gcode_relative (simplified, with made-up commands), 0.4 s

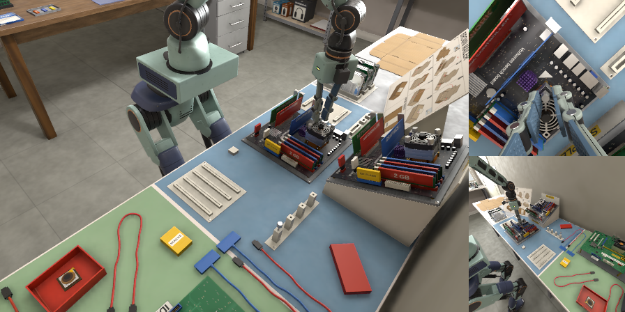R 458 136 97, 1 0 -100, 51 86 0, 18. Base. Camera 771 -612 630, -47 55 -69, 73 68 5

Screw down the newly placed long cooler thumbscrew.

G91 G1 X0.3 Y-0.7 Z-0.2 A0.0 B-0.1 C51.1 S18.2
